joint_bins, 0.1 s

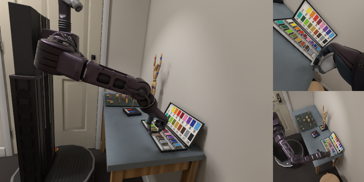R joints 42 79 -56 80 89 -39 -8, 486 -470 84, 0 0 -100, 100 9 0, 16, tips 14 19 104, 13 57 105, 6 38 52, -9 36 47, -18 35 43. Torso joints 593. Base. Camera 265 -883 345, 28 93 -22, 96 -26 12

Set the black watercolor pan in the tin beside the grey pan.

134 111 129 105 124 127 121 2 128 128 128 128 128 128 128 128 128 128 128 128 128 128 128 128 128 128 128
